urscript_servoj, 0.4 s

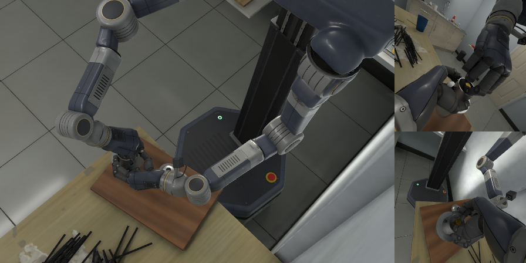R joints 1 76 -88 32 112 -99 -121, 506 -23 163, 0 -1 -100, -89 45 0, 17, tips 15 31 124, 24 64 125, 6 63 125, -10 40 66, -21 39 60. L joints -1 11 -2 73 77 -56 -9, 506 -16 130, -12 -94 -31, -99 12 0, 50, tips 15 -14 124, 24 -79 125, 6 -79 125, -10 -43 56, -22 -42 51. Torso joints 624. Base. Camera 758 473 1363, -34 -31 -89, -79 60 9
servoj([0.0141, 1.3333, -1.5366, 0.5661, 1.9569, -1.7288, -2.1143]) # right
rq_move(209) # right
set_thumb([0.015, 0.031, 0.124]) # right
set_index([0.024, 0.064, 0.125]) # right
set_middle([0.006, 0.063, 0.125]) # right
set_ring([-0.010, 0.040, 0.066]) # right
set_little([-0.021, 0.039, 0.060]) # right
servoj([-0.0109, 0.1850, -0.0312, 1.2741, 1.3502, -0.9736, -0.1651]) # left
rq_move(122) # left
set_thumb([0.015, -0.014, 0.124]) # left
set_index([0.024, -0.079, 0.125]) # left
set_middle([0.006, -0.079, 0.125]) # left
set_ring([-0.010, -0.043, 0.056]) # left
set_little([-0.022, -0.042, 0.051]) # left
set_torso([0.624])
set_base([0.000, 0.000, 0.0000])

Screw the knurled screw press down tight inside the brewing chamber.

servoj([0.0044, 1.3235, -1.5360, 0.5436, 1.9497, -1.7242, -2.1293]) # right
rq_move(233) # right
set_thumb([0.015, 0.038, 0.124]) # right
set_index([0.024, 0.059, 0.125]) # right
servoj([-0.0110, 0.1854, -0.0311, 1.2732, 1.3520, -0.9730, -0.1672]) # left
rq_move(161) # left
set_thumb([0.016, -0.035, 0.120]) # left
set_index([0.023, -0.068, 0.124]) # left
set_middle([0.006, -0.070, 0.123]) # left
set_ring([-0.011, -0.042, 0.056]) # left
set_little([-0.021, -0.042, 0.051]) # left
set_base([0.000, 0.000, -0.0001])
